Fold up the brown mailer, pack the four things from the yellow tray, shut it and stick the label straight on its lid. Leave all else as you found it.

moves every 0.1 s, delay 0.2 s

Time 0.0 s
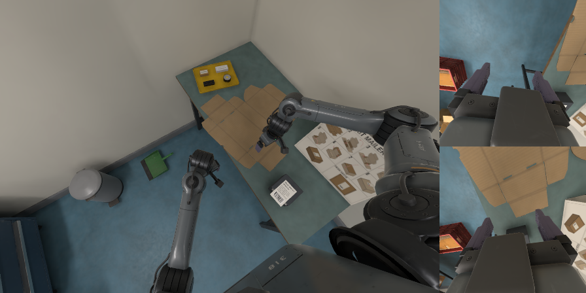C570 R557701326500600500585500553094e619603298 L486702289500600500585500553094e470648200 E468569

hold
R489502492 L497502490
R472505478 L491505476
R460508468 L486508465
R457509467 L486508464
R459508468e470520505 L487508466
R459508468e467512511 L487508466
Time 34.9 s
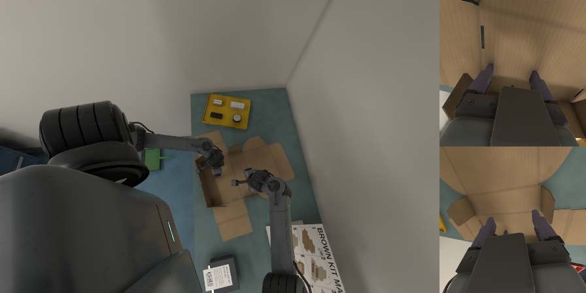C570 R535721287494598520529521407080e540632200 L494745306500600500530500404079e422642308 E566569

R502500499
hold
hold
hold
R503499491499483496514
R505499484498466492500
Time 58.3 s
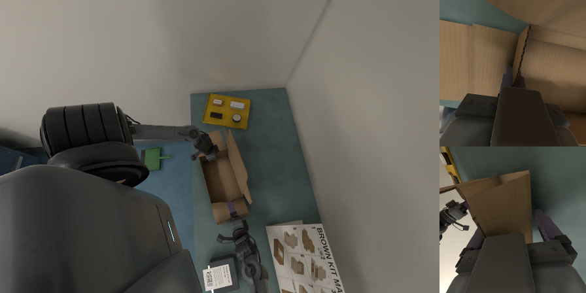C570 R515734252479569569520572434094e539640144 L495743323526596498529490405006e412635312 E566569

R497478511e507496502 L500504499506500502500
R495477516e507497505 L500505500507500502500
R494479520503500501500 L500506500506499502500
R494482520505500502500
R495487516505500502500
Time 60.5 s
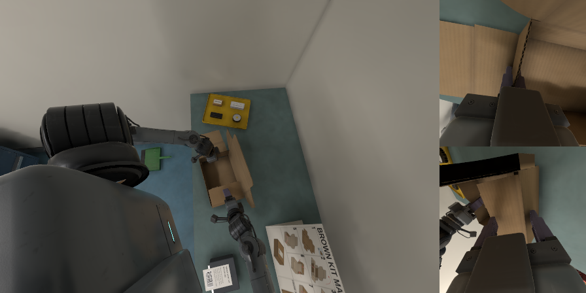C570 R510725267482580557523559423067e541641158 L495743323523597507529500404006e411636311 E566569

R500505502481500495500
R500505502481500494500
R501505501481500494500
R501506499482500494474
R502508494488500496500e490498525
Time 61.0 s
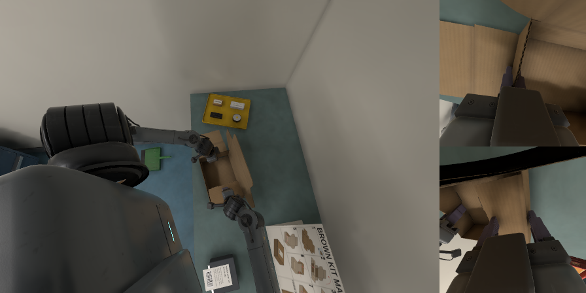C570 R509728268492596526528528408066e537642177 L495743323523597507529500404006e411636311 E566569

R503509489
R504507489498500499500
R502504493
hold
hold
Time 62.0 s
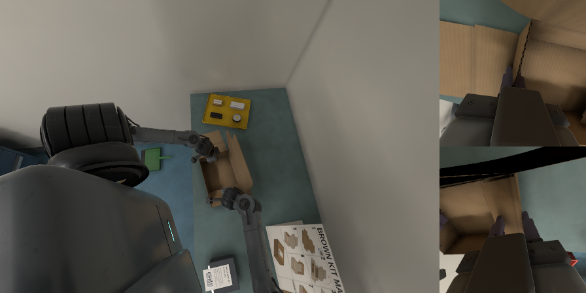C570 R510731266498600509529509405040e532642187 L495743323523597507529500404006e411636311 E566569

R501526498497500500483
R502516495497500499500
R503506491496500498460
R504501489495500498500
R503499490496500499500
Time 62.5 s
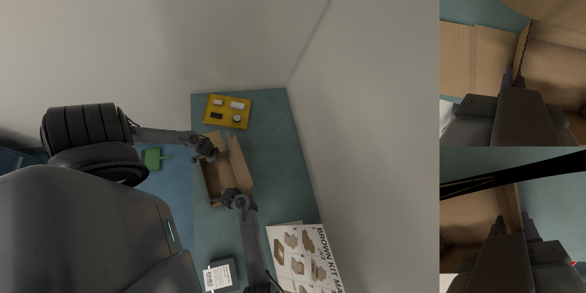C570 R510742265498600506529506404041e529642191 L495743323523597507529500404006e411636311 E566569

R504500488496500499500
R504501488 L500505498501500500500
R504502489494499498500
R504502490493499498500
R503500491493500498500e497497512
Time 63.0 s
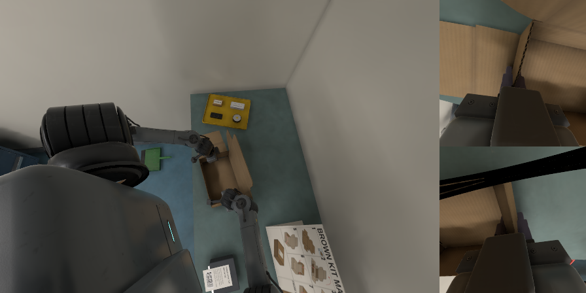C570 R511742263499600503529503404019e529642190 L495743323523597507529500404006e411636311 E566569

R503499491493500498500
hold
R502502494
R501507498500500500500
R500510502503500501500
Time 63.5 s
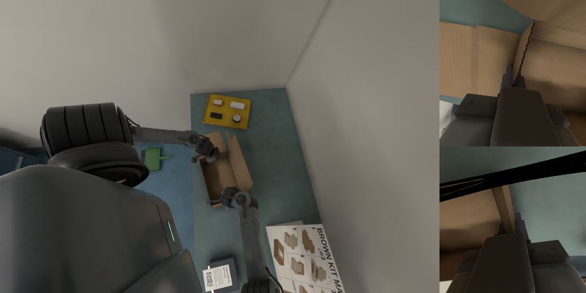C570 R512741261501600497529496404013e528642193 L495743323524597506529499404007e411636311 E566569

R499507503502500500500
R499506503501500500500 L499505501
hold
hold
L502504500500498500500
L505502500500497500529
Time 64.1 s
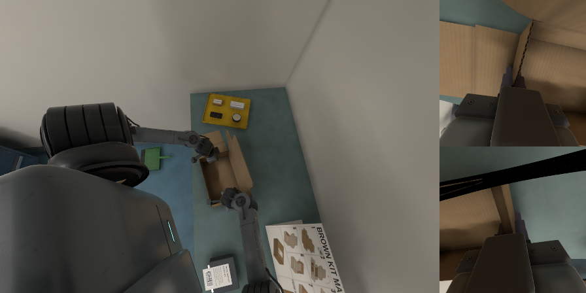C570 R512743262500600500529499404013e529642192 L495743323524597507529500404006e411635311 E566569

L505502500
hold
hold
hold
hold
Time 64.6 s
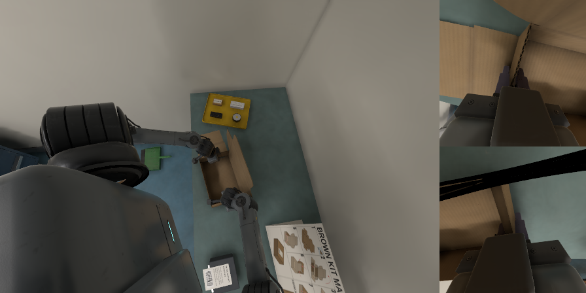C570 R512742262500600500529499404013e529642192 L496743322524597507531500405025e412636310 E566569

L499497502
L498483503
L498467505
L498461506
L499464504
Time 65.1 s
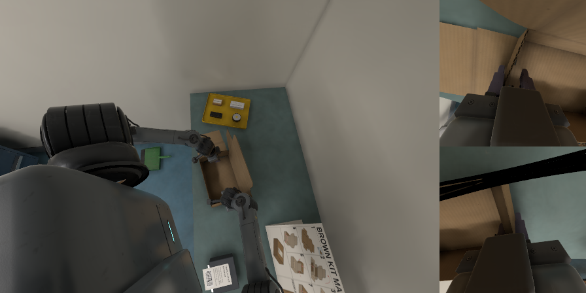C570 R512742262500600500529499404013e528642193 L496738322523597508532500405035e411635311 E566569

L499478502e497487518
L500492502e506484530
Le510483531
Le511484529
Le512485527
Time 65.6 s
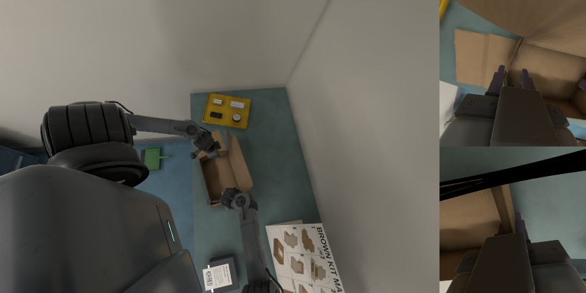C570 R512743262500600500529499404013e529642192 L496726324523597508532500405035e407628320 E566569

Le513485525
Le514485523
Le515486521
L500500501e515487518
Le515488516
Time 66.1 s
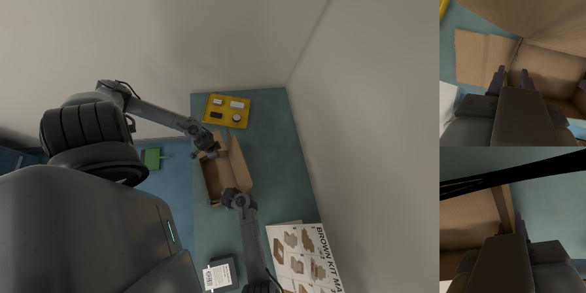C570 R512743262500600500529499404013e529642193 L496726324523597508532500405035e414619334 E566569

L499500502499500500540e514488515
L494498516493501501540e509482517
L487496534485502501540
L484496543481502501540
L483498543480502502540
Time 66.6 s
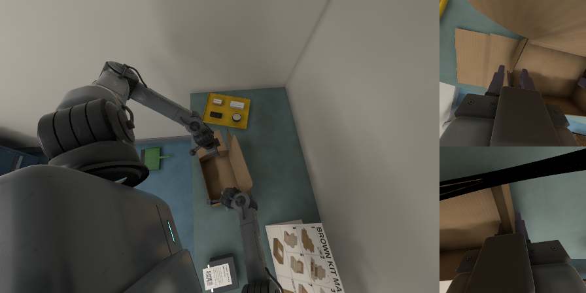C570 R512743262500600500529499404013e528642193 L494726328523597500531493405035e421611344 E566569

L484501543480503502540
L483504541481503502534
L488508530484502501500e531513501
L493511518489501501500e533513500
L495513512492501501500e534515497
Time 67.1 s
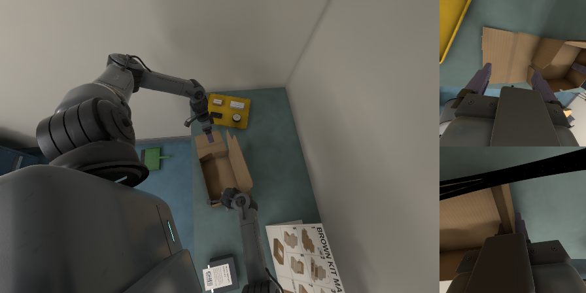C570 R512743262500600500529499404013e529642192 L485727351519591464528460413093e426608348 E566569

L494514510492501502500e541517493
R500506502 L495513511493501502500e549518490
R505506502503498501500 L498512509496500501500e543515489
R511506502506497502500 L499511504e527512489
R512506502507498503500 L500508501e512507493
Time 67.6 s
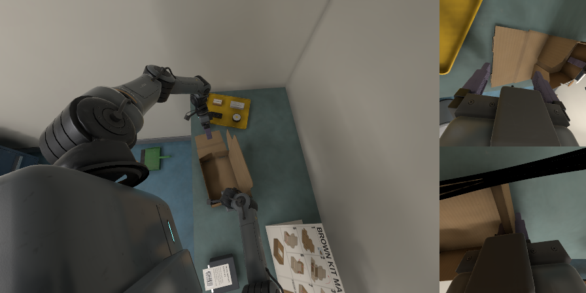C570 R512743262500600500529500404013e529642192 L483734356517585449527447420093e449616346 E566569

R511506501507498503500 L502503500501500500500e501503498
L504501490e485500502
L506501479e473498504
L506496483
L505489492
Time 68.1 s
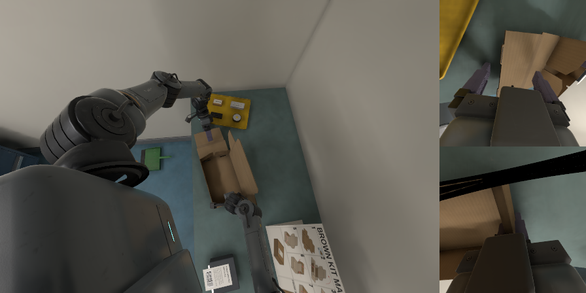C570 R514743262497600510532510406013e533642186 L484737353517585449527447420093e454620343 E566569

R504506500498500500500 L504481493499500500500
R504506500495500499500 L505476488498500499500
R504507500494500498500 L508477480497500498500
R504508500494500498500 L510480474495500498500
L511486470494500498500
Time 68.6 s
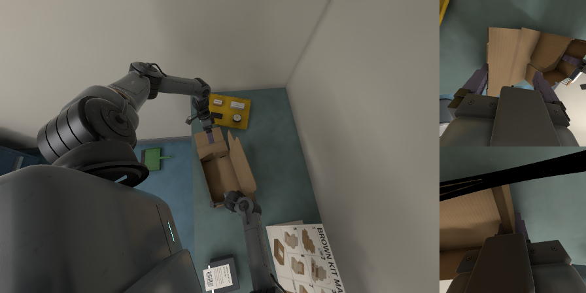C570 R514743262499600504532504405013e532641189 L486728347517584449527446420094e440614347 E566569

L512493469494500498500
L512500468494500498500
L511506469495500498500
L510513472495500498500
L509517476494500498500
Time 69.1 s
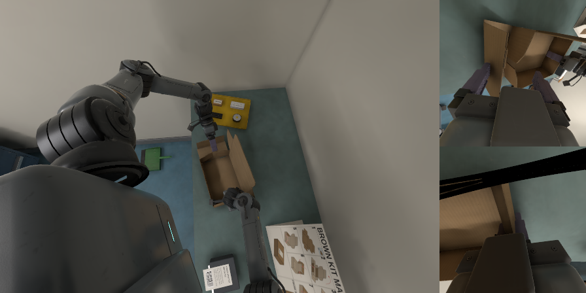C570 R514743262500600500532500405013e530641193 L491723332519579442525439425094e433612347 E566569

L507520483495500498500
L505520488
L503514491497500499500
L502506495
hold
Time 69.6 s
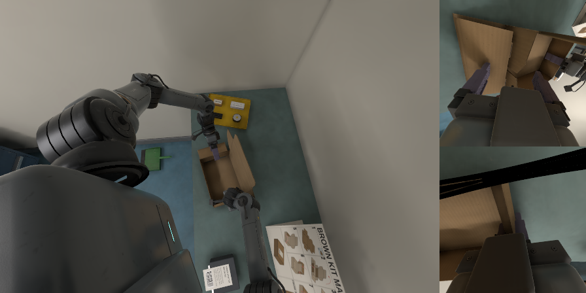C570 R514743262500600500532500405013e530641193 L494732323521575438524434429094e439620342 E566569

hold
R502507499 L498488505498501499500
R500507500 L493477516497501499500
L487483534497500499500
L484496542497500499500
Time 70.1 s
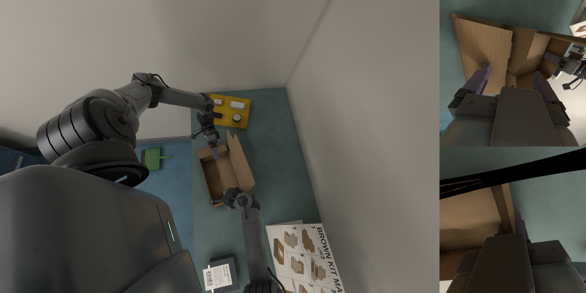C570 R514743263500600500532500405013e530641193 L493729325521574436523433430093e439620342 E566569

R500507500502500501500 L489508531497500499500
R500506499505500502500 L495517512496500499500
R500505499506500503500 L500517503
R500505499507500503500 L504512501
R499505500505500502500 L501508498
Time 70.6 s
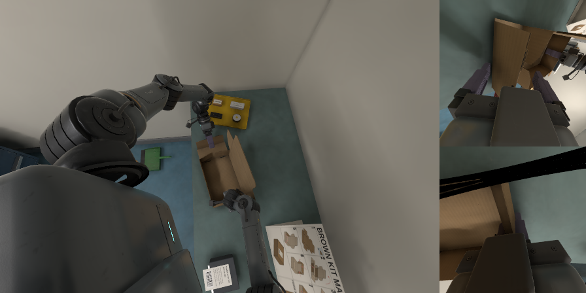C570 R514743262499600504531504405013e530641191 L488731338523569431522428434093e454622341 E566569

R499505500 L501504495
R499505500501500501500 L502502492
L504501486
L504501485
L503500490
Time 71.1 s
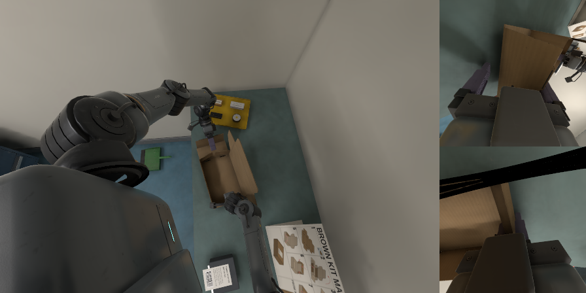C570 R514743262497600510531510406013e533642186 L490734336523569432522428434093e460625338 E566569

R499505500499500500500 L502496491
R499505500496500499500 L502487491
R499506501494500499500 L502480491
R499507501494500498500 L503479488e468487510
R499507500495500499500 L504480486498500499500
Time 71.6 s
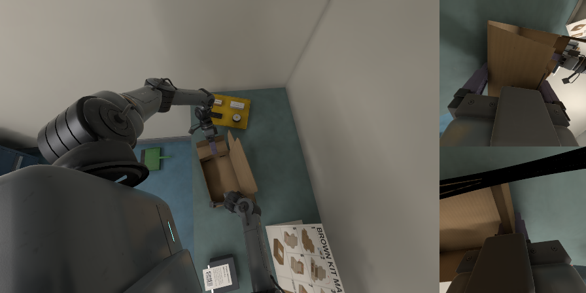C570 R514743262498600506531506405013e532642188 L491730330522570432522428434094e448624340 E566569

R499507500496500499500 L504481486497500498500
L505485487497500499500
L505489485497500499500
L505494485497500499500
L504498486
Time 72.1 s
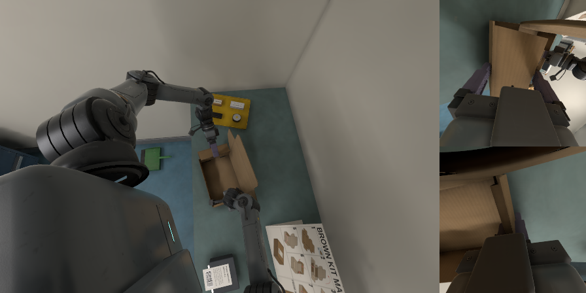C570 R514743262500600501531501405013e530641192 L494721322523567429521426436094e436619343 E566569

L503503490500500500478
L500508497503500501500
L499509501
L499505501501500500500
hold
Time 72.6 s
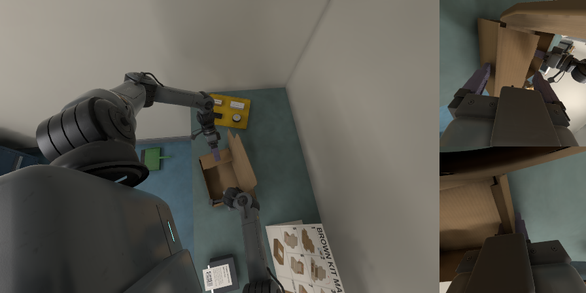C570 R514743262500600500531500405013e529641193 L495722318523568430521427435093e434619342 E566569

hold
hold
hold
L499504499507500503494
L499508499514500505500
L500507498517500505500
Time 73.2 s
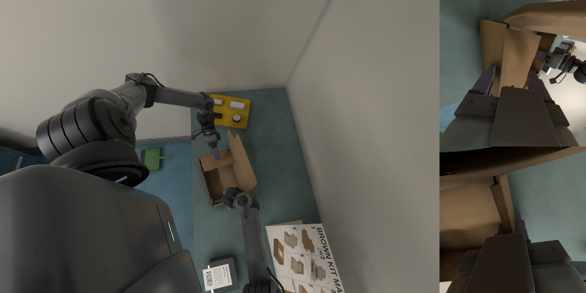C570 R514743262500600500531500405013e529641193 L495723318523568431521427435072e434620342 E566569

L501505497518500506500
L501504497517500506500
L501504498517500505500
L501505498518500505500
L501505498519500506500
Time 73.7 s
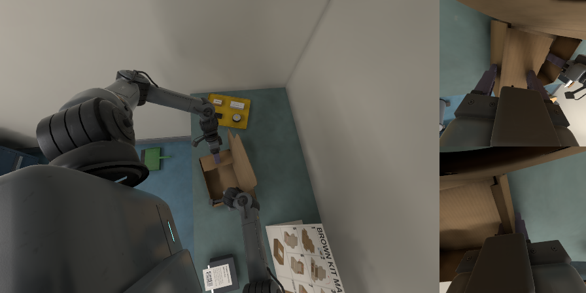C570 R514743263500600500531500405013e529641193 L495726317514588455528453416066e429617342 E566569

L500506498518500506500
L500506500516500505474
L498508505511500503500
L497509510505500501500
L496506509
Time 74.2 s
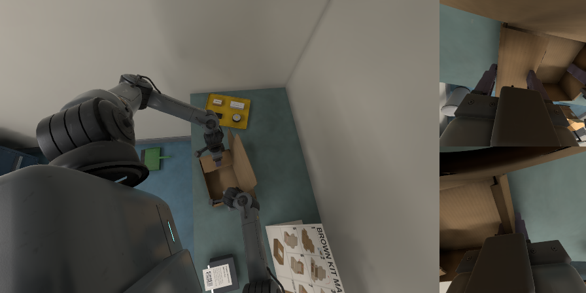C570 R514743263500600500531500405013e529641193 L496729316504599487531487406066e430621340 E566569

L497503506501500501500
hold
L499503501
L499512501
L499522500
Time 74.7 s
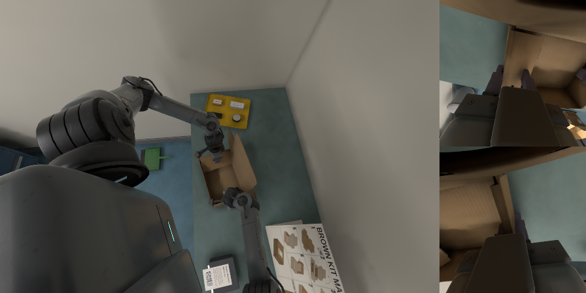C570 R514743263500600500531500405013e529641193 L495731319503600491531491405041e431621339 E566569

L499527500501500500500
L499526501502500501483
L497517504503500501500
L496506508505500501460
L496500510505500502500
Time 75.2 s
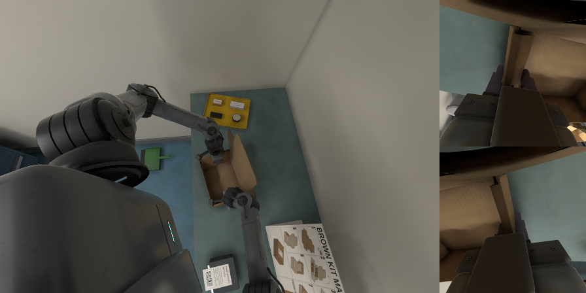C570 R514743263500600500531500405013e529641193 L495742319502600493531492405040e434627335 E566569

L496498511505500502500
L495499512
L495499512
L496499510506500502500
R500507499 L496500509507500503500
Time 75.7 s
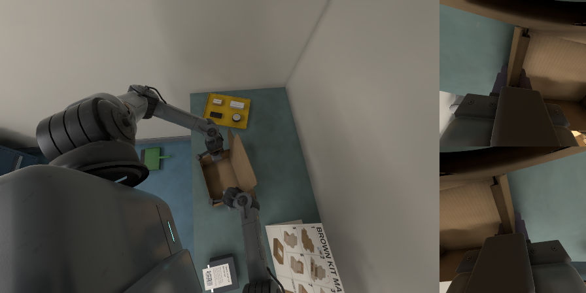C570 R514743263500600500531500405013e529641193 L494742321502600496531496405022e433627335 E566569

L496499509507500502500
L496498510507500502500
hold
L498500507
L499504503500500500500
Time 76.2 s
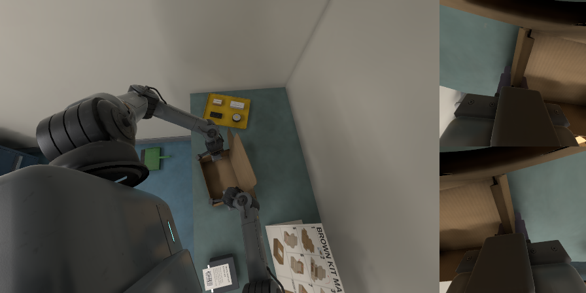C570 R514743263500600500531500405013e529641193 L494742323499600503531503405013e434627335 E566569

L500507499497500499500
L500507499498500500500
L500506499
L500506499500500500500
hold
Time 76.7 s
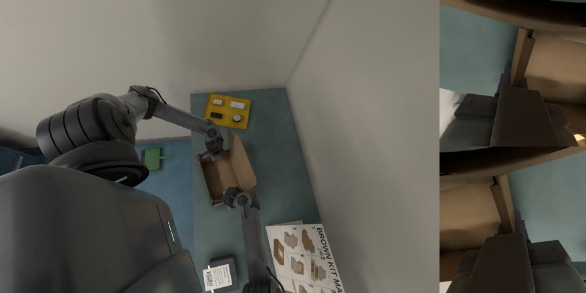C570 R514743263500600500531500405013e529641193 L494743322500600500531500405013e434627335 E566569

hold
hold
R500506498 L500505499
R500504498500500500513 L500505499500500500513
hold
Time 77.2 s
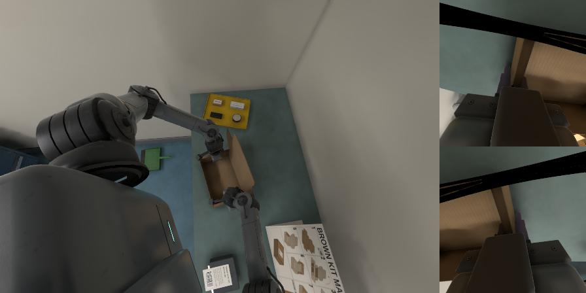C570 R514743263500600500531500405013e529641193 L494743322500600500531500405013e434627335 E566569

hold
hold
hold
hold
R500497501 L500496500
R500481500e507498494 L500481500
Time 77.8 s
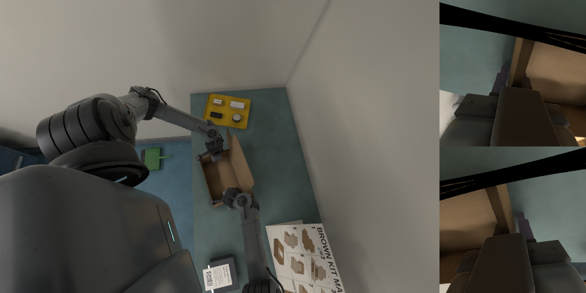C570 R514744262500600500531500405026e529641193 L494744322500600500531500405026e434627335 E566569

R500463500e510499490 L500463500
R500452501e505501490 L501452501
R500451500e496504493 L500451500
R500469500e493504497 L499469500
hold
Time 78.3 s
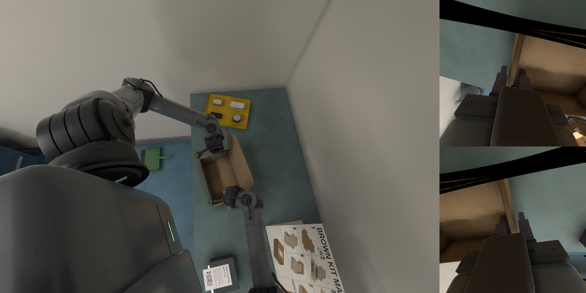C570 R513730262500600500531500405026e532641189 L494730322501600500531500405026e430621340 E566569

R500500499 L500500499
R500500500500500500474 L501500500500500500474
hold
hold
hold
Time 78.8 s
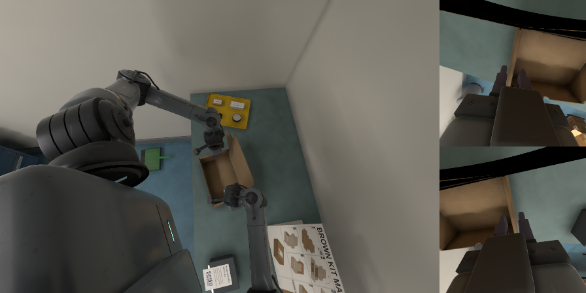C570 R514722262500600500531500405026e530642189 L494722322500600500531500405026e429617342 E566569

hold
hold
R500501500 L500502500
R500508500 L500508500
R501514500 L500514499
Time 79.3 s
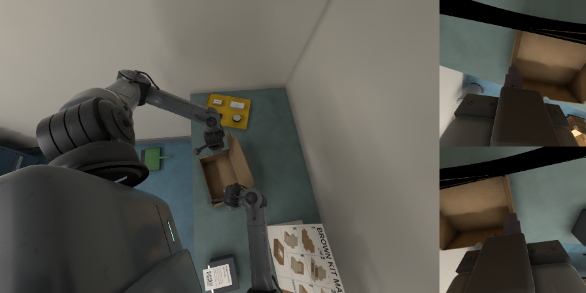C570 R514722262500600500531500405000e530642189 L494722322500600500531500405000e429617342 E566569

R501513499 L499513499
R500509499 L500509500
L500509499
R500506498 L500506499
R500490498 L500490499
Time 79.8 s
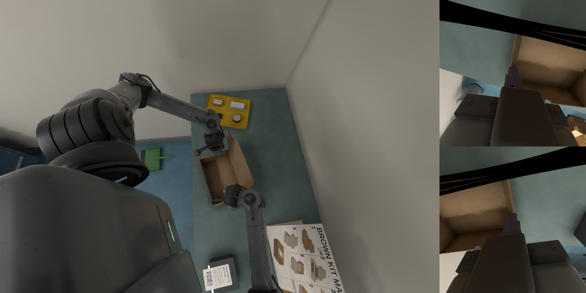C570 R514725263500600500532500405000e530642189 L494725322500600500531500405000e430619341 E566569

R500473498e486507499 L500474500e498486511
R500475501e485505500 L500476501
Re493501501 L499490502
R501499499
hold
